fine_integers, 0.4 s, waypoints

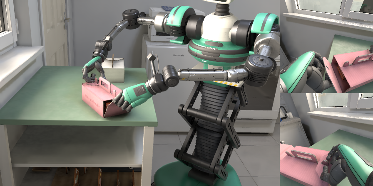R 521 -359 78, 27 62 -74, 92 -38 1, 10, tips 17 29 106, 18 64 108, 7 43 74, -10 40 66, -21 39 60. L 610 -140 70, -25 -62 -74, -93 37 0, 10, tips 17 -29 106, 17 -65 108, 6 -43 74, -10 -40 66, -22 -39 60. Base. Camera 1428 485 506, -78 -52 -36, -57 82 4
52057,-35939,7755,-21733,-14572,-8453,962,1723,2915,10568,1753,6437,10784,659,4318,7394,-972,4013,6619,-2148,3893,5968,60992,-14017,6958,13935,-20534,5304,1034,1721,-2878,10626,1750,-6485,10766,631,-4337,7412,-979,-3999,6622,-2161,-3892,5969,0,0,0

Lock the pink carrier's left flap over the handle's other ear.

51911,-35924,7146,-21722,-14512,-8327,1147,1635,2826,10633,1656,6571,10929,654,4367,7406,-1008,4022,6600,-2086,3894,5966,59333,-18312,9122,13944,-20569,5301,1054,1726,-2888,10606,1710,-6532,10744,604,-4362,7389,-980,-4001,6636,-2136,-3869,6024,-3,2,3
